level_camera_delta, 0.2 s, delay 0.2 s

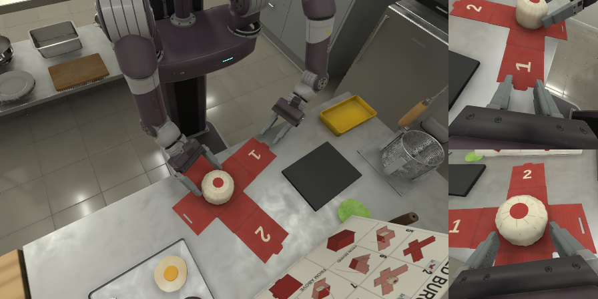R -8 675 305, 64 64 -43, -56 0 -83, 94. L 197 667 463, -53 67 -53, -71 -1 70, 41. Base. Camera 714, 5 85 52, 100 -6 0

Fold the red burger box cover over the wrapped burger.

R464457524505490508500 L499500495500499500500 B500500500
